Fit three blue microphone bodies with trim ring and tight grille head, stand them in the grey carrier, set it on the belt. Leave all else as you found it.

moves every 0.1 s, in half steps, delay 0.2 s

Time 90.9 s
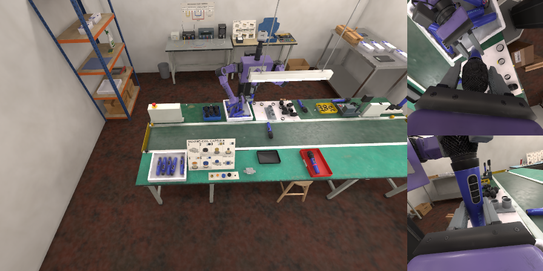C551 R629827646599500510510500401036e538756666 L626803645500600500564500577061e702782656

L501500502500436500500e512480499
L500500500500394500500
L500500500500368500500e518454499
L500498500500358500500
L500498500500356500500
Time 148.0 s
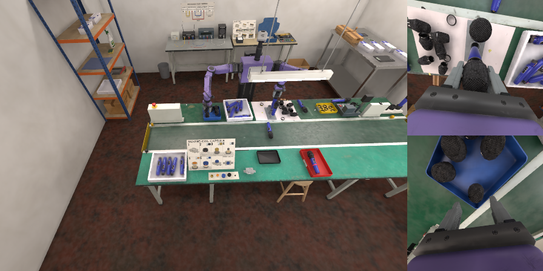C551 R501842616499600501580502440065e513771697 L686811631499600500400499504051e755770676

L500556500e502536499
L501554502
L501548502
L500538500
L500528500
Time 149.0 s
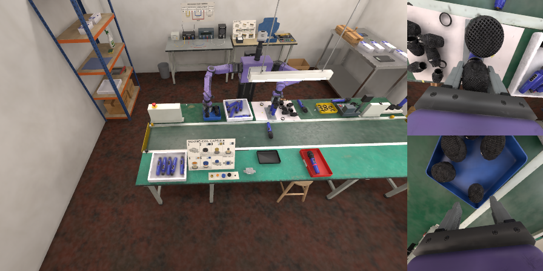C551 R501842616499600501580502440065e513771697 L685828629500600500400500504051e755779676

L500500500
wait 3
R501520498498500499495 L500500500500500500515
R501540498
R499558498498498499500
R499562498 L500496500
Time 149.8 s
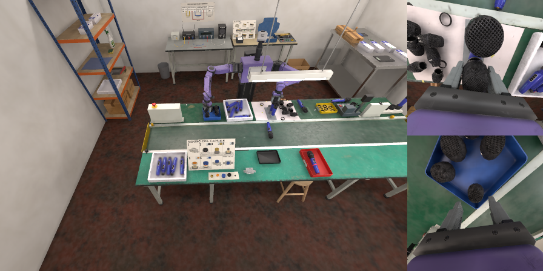C551 R501844616499600501580501440060e513771697 L685828629500600501400500504066e755779676

R500562500 L500474500
R500562500498500501500 L502448499
R500560500 L503416497
R498562501 L506398492500494500500e496446499
R500556500 L510396483500472500500e491442498
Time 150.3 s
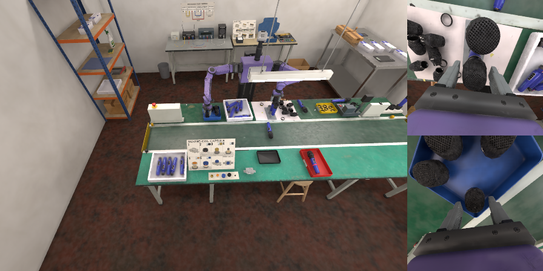C551 R501856616500600500581500441060e514772694 L685824629500600500400500504066e755777676

R500548500 L517406470500446500500
R502530499 L525424457500420500500
R500514500499500498460 L533442449500404500497
R500504500499500498460 L542468449500396500500e492462502
R500502500500500500490 L548494451500394500500e500476506
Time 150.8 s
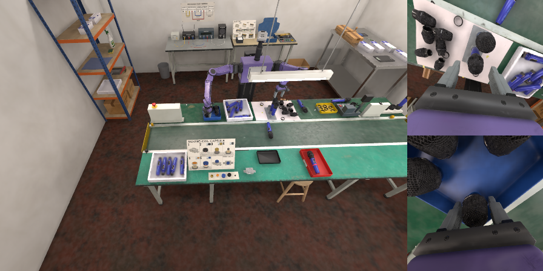C551 R501865616500600500581500441057e515774690 L688805624499600500403499476066e754766676

R500502500500500500490 L554524456500392500500e509496510
R500502500500500500490 L557546461500392500500e514502513
L561562464499392498500e516512512
R500498500 L561568466499392498500e515514510
R500480500 L562570468499392498500e515516510
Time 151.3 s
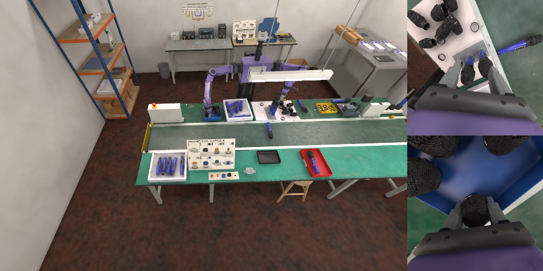C551 R501865616500600500581500441052e516774690 L698807615499600500444500417063e754761677

R500458500 L560572469500392500500e513516509
R500430500 L556572472500394500500e510514507
R502412501 L553574475500394500497e507514504
R501400502 L544576479500392500500e504516501
R500400500 L537582483499392498500e501516498
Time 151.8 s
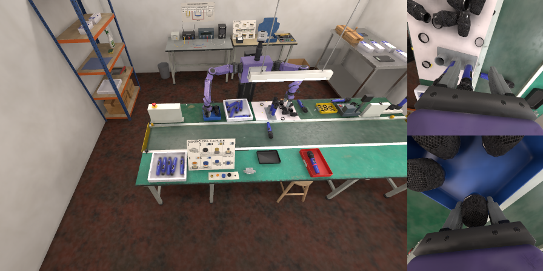C551 R501859616500600499581499441052e515773692 L710821609500600500513500401063e756764679

R500416500 L524588491499392498500e501520498
R500434500 L517592495499394498500
R501460502 L511592501498396501500
L505586503498404501500
L503570503498422501500
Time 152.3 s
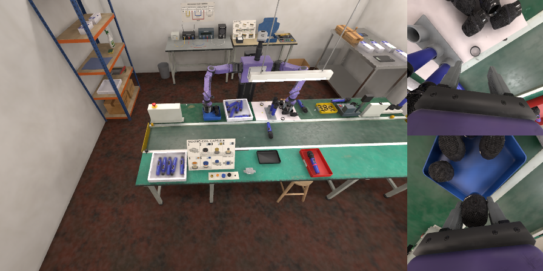C551 R501842616500600499581499441052e513771697 L716837607500600500576500435060e757767678

R500498500 L501550502500442500500
L501530502500466500500
L500514500
hold
hold
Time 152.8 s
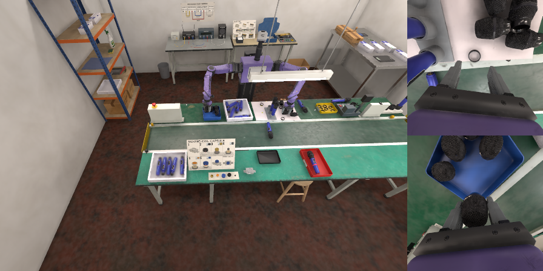C551 R501841616500600500581500441052e513771698 L716849607500600500597500475060e755769677

hold
L512494521502500499500e518502518
L527488544504500499500e533500534
L547478578506500498500e555498563
L561470603510500497500
L565464627512500497500
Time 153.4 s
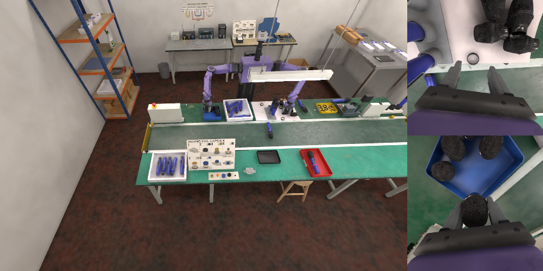C551 R501841616501600500581500441052e513771698 L718849610501600501597500477060e757769679

L556464640514500498500
L523474645516500498500
L482488642516500498500e536508575
L436508626517502495500e515506529
L401524607515502496500
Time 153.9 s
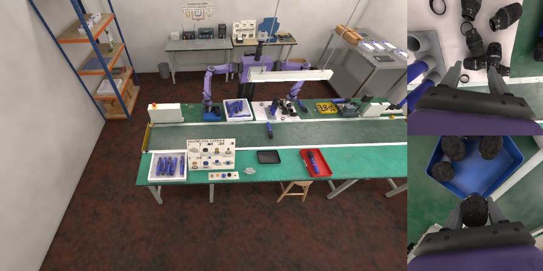C551 R501841616500600500581499441052e513771698 L728842635502600508597500477060e770768698

L386532589515502496500
L384536576514500498500
L405530560512500499500
L428522545
L458512528
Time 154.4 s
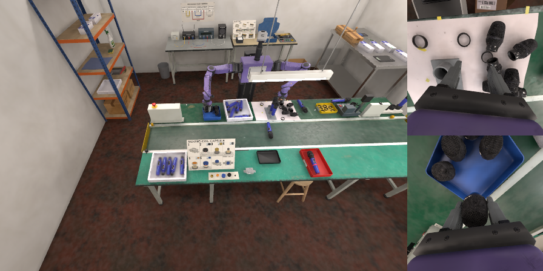C551 R501841616500600500581500441052e513771698 L709847654505598517597499476060e770768697

L479506514
hold
hold
hold
R525500507 L502522516502500499495e508516506
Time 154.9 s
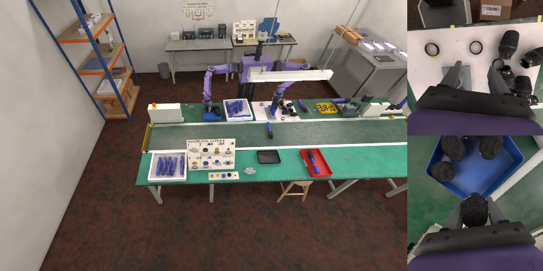C551 R501841616500600500581500441052e513771698 L702849659505598520597500476060e766767690

R554500516 L507544531502500499491
R597500528 L509568547
R629500538 L513580552
R652500544500500500500 L511582545
R661502546 L507578533
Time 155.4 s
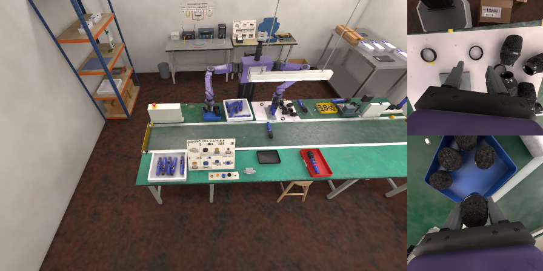C551 R510841618500600499581500441052e512773701 L703856663505598521597500476051e767770691

R665502547 L504568522
R666502549 L504558513e498530492
R667500553 L503540510
R667500554 L503522503500500500485
R667500554e512470455 L501508502
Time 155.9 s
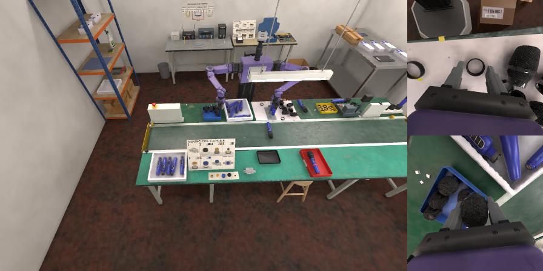C551 R541841627499600499581500441052e510776705 L704870669505598521597500476051e767775691

R665500555e522456440
R665500555e531448427
R665500555e544436413
R664498557e558432403
R664498559e576430393 L500500500500500500490
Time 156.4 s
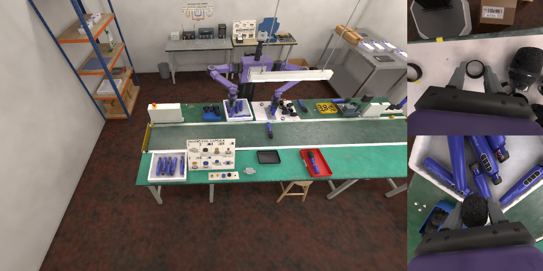C551 R573841638499600499581500441052e513768697 L704871669505598521597500476042e767777691

R664498559e593432388 L499482496
R666498559e611436387 L499458490
R666498559e629442391 L499426482
R666498559e644450399 L502404477
R664498559e653460411 L511388466
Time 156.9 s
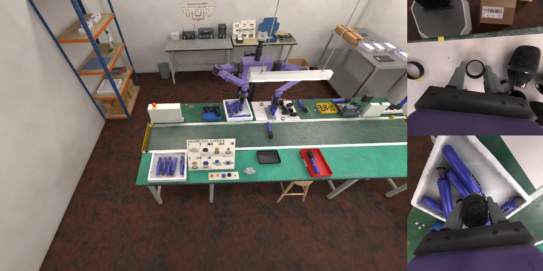C551 R604840649499600499581500441052e528755676 L704868668505598520597500476042e767776691

R664500559e663470423 L524376454
R663512560e668486434 L536368444
R657532555e669504444 L543366440
R636562549e657530453 L545370439
R611586539e637548463 L542378442
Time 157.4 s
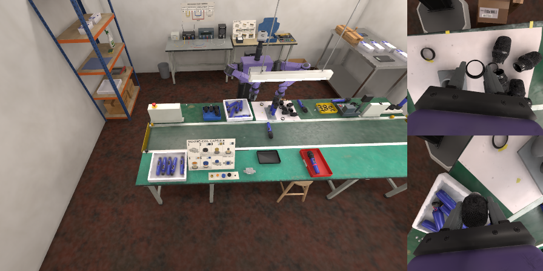C551 R635841660499600499581500441052e559746659 L708846661505598520597500476042e770768697

R574590527e601554474 L534400453
R546582516e569552480 L523426464
R523570508e542546486 L513456480
R511564503e528542488
R504560501
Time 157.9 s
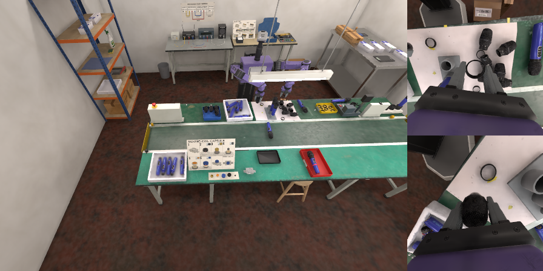C551 R653856666499600500581500441052e584753652 L715825651505598520597500476042e770762700

R502552501
R500536500
L500500500
hold
hold
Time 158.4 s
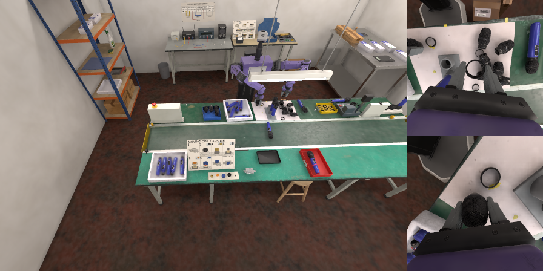C551 R654866666500600500581500441052e589760650 L715824650505598521597500476042e770761700

hold
R501500502500500500511
hold
hold
R500500500
R500486500
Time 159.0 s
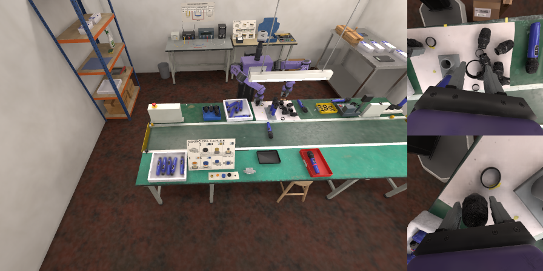C551 R654866667500600500581500441063e589761650 L715824650505598521597500476042e770761700

R500462500e485476504
R498432499e474460510
R491406498e461444515
R466398497502502508500e450434521
R427402494504506520500e451416533
R385422491505510534500e462396548
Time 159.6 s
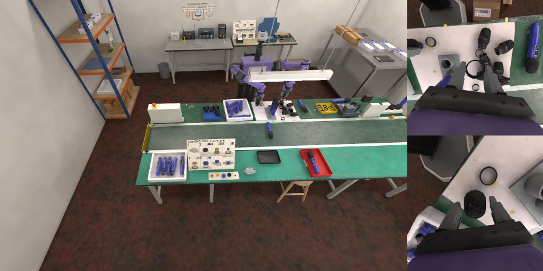C551 R654858666500600499581499441063e586756651 L716824650505598521597500476042e770761700

R351446488508514543500e463398554
R332466485509516547500e460422549
R321480486512516549500e450450537
R319488485512516549500e447470527
R320494487514516548500e450480522
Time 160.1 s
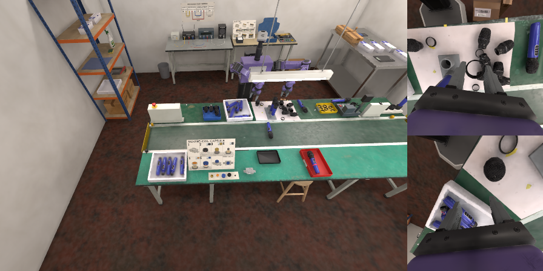C551 R633844665481598503575516436063e577738659 L716824650505598521597500476042e770761700

R337494488513514544500e460488520
R367496492512512536500e471492515
R409496495510508526500e484494509
R448498498e495496504
Re500498500
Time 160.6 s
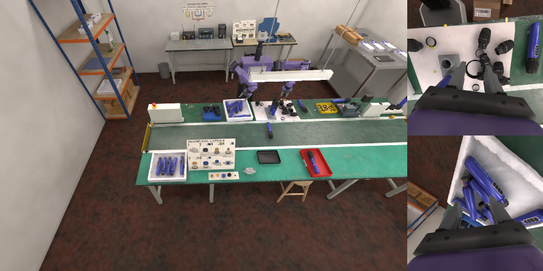C551 R600842662455588514560541432063e567734664 L715824650505598521597500476042e770761700

hold
hold
hold
R477498492498500499482 L480484495
R450500485496498493500e442500523 L460466491500502500500
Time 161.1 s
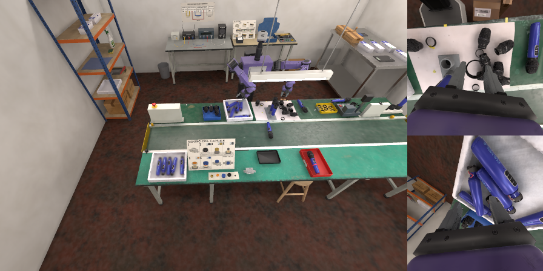C551 R594842661449585517556547432063e566734664 L715824650505598521597500476042e770761700

R416516476492498488500e402510534 L427438483500506500500
R397538473491496484500e382528538 L400418478500508500500
R413564479492496486500e404544519 L380406474500510500500
R440578488492496488500e439552499 L370404468500510500500
R466580499e470552483 L367408465501510502500
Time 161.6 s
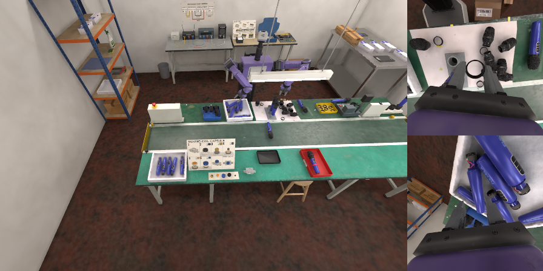C551 R584843658454587514559542431045e554735668 L707816648506598520597500474042e765755694

R476572503 L368412460501510502500
R477562507 L363418458501510502500
R477550507 L358420455499510502500e372450443
R483534505 L356424454498510501500e364460447
R490518503500500500460 L355432452498510501500e360474452
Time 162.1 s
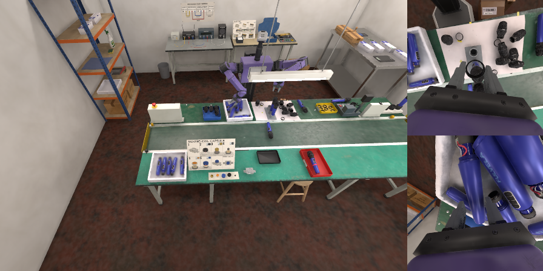C551 R575858657458590510562537431045e546744666 L682798641507598521595500467042e744740680

R498506501500500500460 L357454443499512502500e350492453
R502502499500500500490 L359482434499512502500e344512455
R500502500500500500490 L369518427499512502500e350538453
R500502500500500500490 L382546428498510501500e361556458
L410554438498508501500
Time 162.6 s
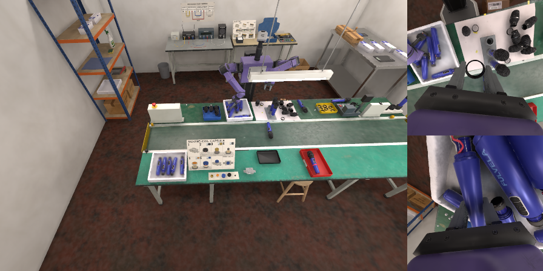C551 R573862658458590510562537431036e546746665 L654786631509598520592500460042e716735670

R500498500 L437546453
R503478497 L467530470
R509450493e488474524
R513418488
R519398486499502498500
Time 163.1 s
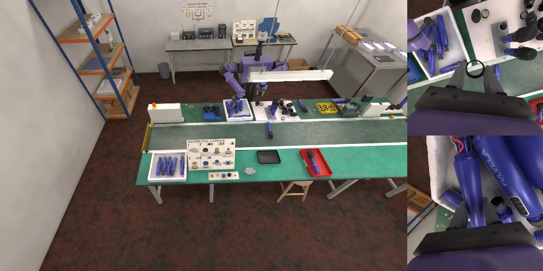C551 R573862658458590511562537431036e546746665 L636794620510598519590500456042e694744664

R528394482503504495500e493444550
R542404478507508490500e493458540
R561426474519518472500e476494526
R580450473529530450500e458528514
R597472468537540431500e449556502
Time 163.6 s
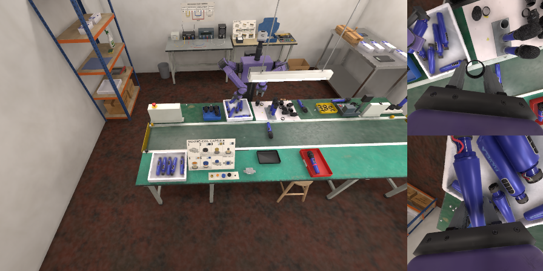C551 R577844655460591511562536430036e543736674 L636795619509598519590500456042e694745664

R609486465540546420500e450574491
R617490458538548414500e458584483
R622490455536550413500e460592482
R623488451531550412500
R621486449527550411500
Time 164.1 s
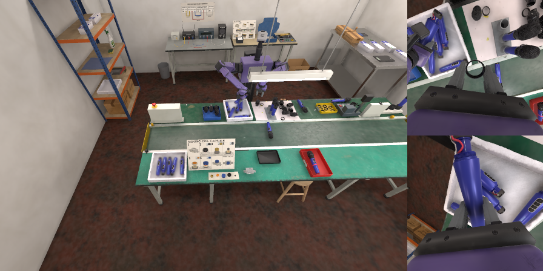C551 R595837649505593537557528423036e535745674 L636795619509598519590500456042e694745664

R618482446522550409500
R615480444517552408500
R612478441516552408500
R610478440512552409500
R603478439508550410500e498620494
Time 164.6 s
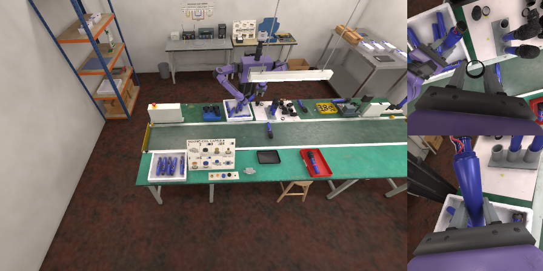C551 R619834640566563541543514411036e530763671 L636795619509598519590500456042e694745664

R592480443504546418500e509622493
R569484451502538433500
R548490465501530452500
R528496480500518471500
hold
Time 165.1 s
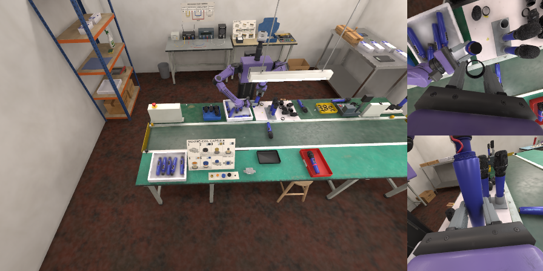C551 R639830629597513518518502402036e530784669 L636795619509598519590500456042e694745664

R505500496
hold
hold
hold
hold
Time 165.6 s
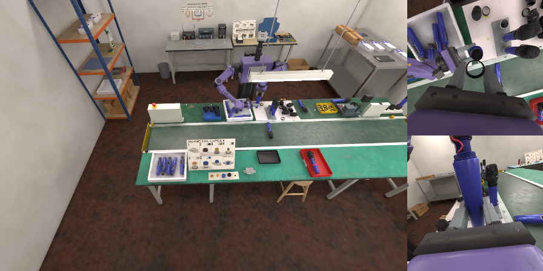C551 R642829626599501511511500401036e531790669 L636795619509598519590500456042e694745664

R502500501
hold
hold
R501498502
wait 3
L510502520502500501500
L521508538
L525520543505500503500
L521532536
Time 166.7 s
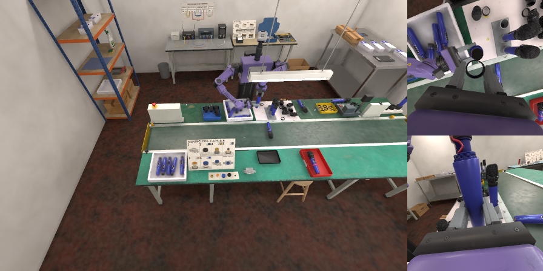C551 R642829627599501511511500401036e531790669 L636795619509598519590500456042e694745664

L510544522e531514491
L503550510e517522487
L500554506
R500500500 L501548502
L501532502
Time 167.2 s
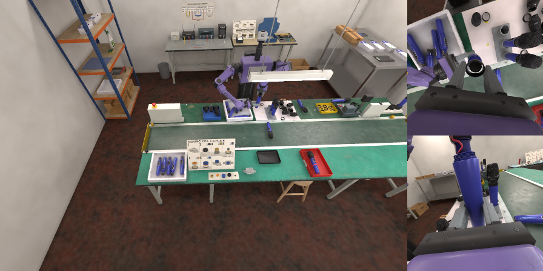C551 R642829627599501511511499401036e531790669 L639801625508597521590502456042e702744663

L501520502500500500512
hold
hold
hold
L500494500
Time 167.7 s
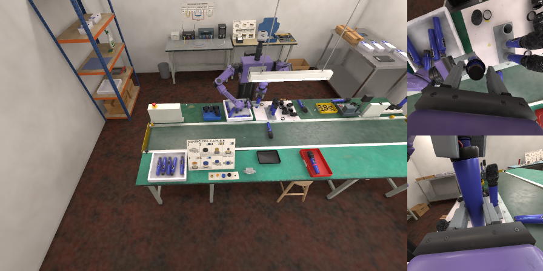C551 R642829627599501511511500401036e531790669 L639807626508597521590502456054e703747662

L502474499
L501448498
L501418498e490470517
L503406503e493464521
L515424531496504501500e525460522
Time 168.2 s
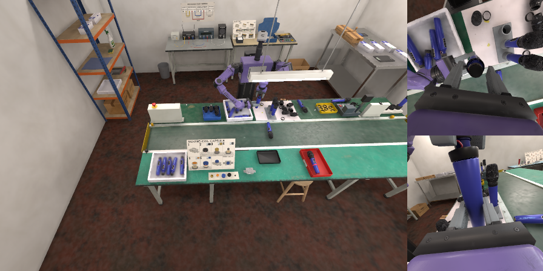C551 R642829626599501511511500401036e531790669 L639803625508597521590502456054e703746663

L529460565494506502503e565458525
L542504598491508505500e599466526
L547536622491508505500e611480527
L547564630489510505500e609494525
L542586627489512505503e597510518
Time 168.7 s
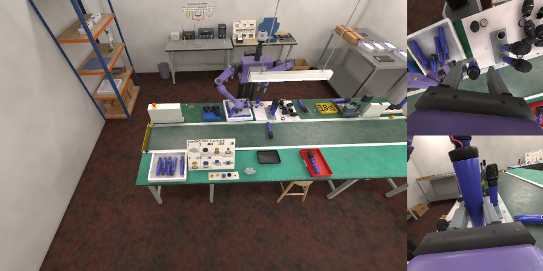C551 R642829626599500511511500401036e531790669 L643793635508598517588501453057e709738667

L536608612487512506500e579526509
L529626596488512508500e562540497
L524642576490512507500e544552486
L519648559490512507504e526560476
L514648548490510507500e515566471
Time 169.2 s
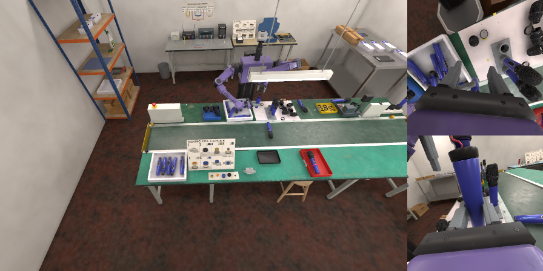C551 R642829627599501511511500401036e531790669 L651812657505600508585500447060e728740670

L511640540490510507500e506566471
L509614533491508507500e506554477
L507584525493506506500e504542484
L504548513
hold
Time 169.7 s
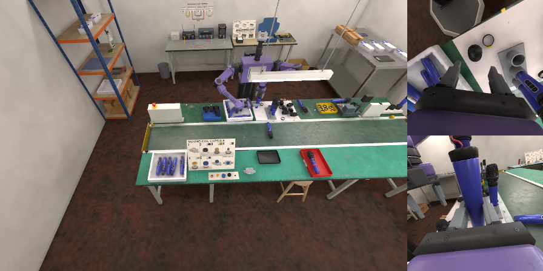C551 R642829626599501511511500401036e531790669 L653837665502600502581500442064e731752665

L501508502
hold
hold
hold
L502518499500500500496
L502538499
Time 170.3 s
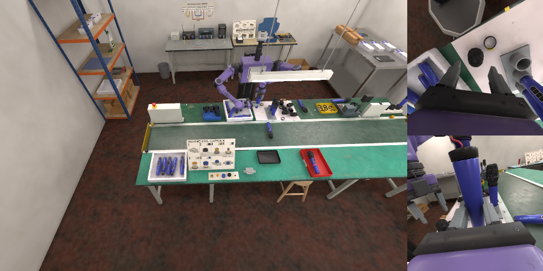C551 R642829627599501511511500401036e531790669 L654844667500600500580500441064e731755664

L502556499
L502562499e489538484
L502562501e492542486
L501562502
L501562502
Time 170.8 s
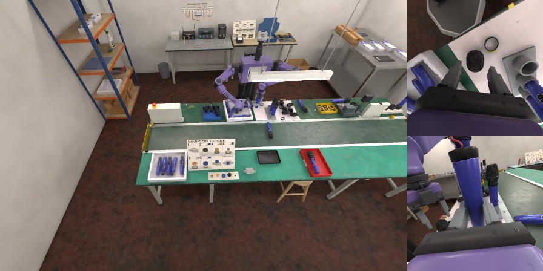C551 R642829627599501511511500401036e531790669 L654852666500600500580500441060e729758662

L500560500
L500556500
L500546500e490534493
L500530500
L500516500500500500460
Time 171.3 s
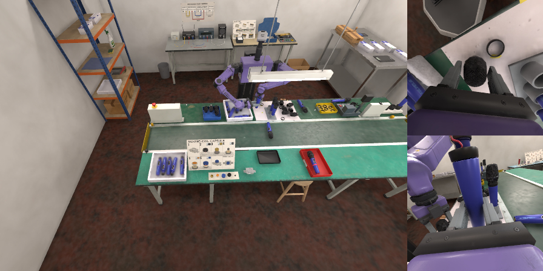C551 R642829627599501511511500401036e531790669 L654863667500600500580500441060e727766660

L501506502500500500460
L500502500500500500460
L500502500500500500490
L500498500500500500490
L500476500500500500490
L500448500
L500414500e519446515
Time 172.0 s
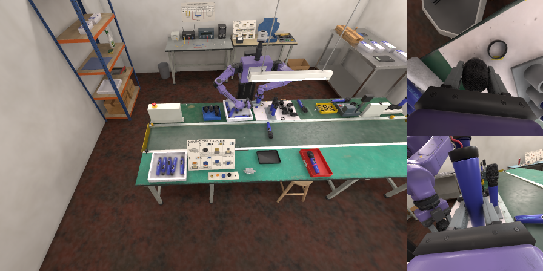C551 R642829627599501511511500401036e531790669 L654866667500600500580500441052e726769659

L502392499e523436523
L501382496500496500500e527432528
L503378489500488500500e526426532
L505376482499460498500e521420538
L507374473501430498500e517410545
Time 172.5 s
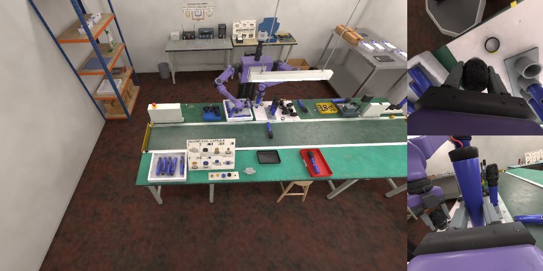C551 R642829627599501511511500401036e531790669 L654851666500600500581500441052e730759662

L507374467501404498500e510406551
L509374458501392498500e508406556
L508372456501388498500e502410560
L510372454501386498500e499414563
L507374452500386500500e491420563
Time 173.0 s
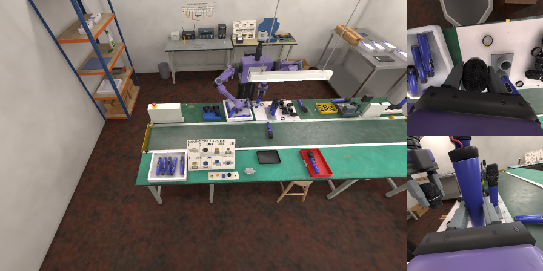C551 R642829627599500511511500401036e531790669 L656827661501600500598499481052e733743671

L504380447500388500500e480426560
L493390438500388500500e462434548
L480402429502388499500e441442533
L466418416502388499500e419454517
L454434405502388499500e405466504
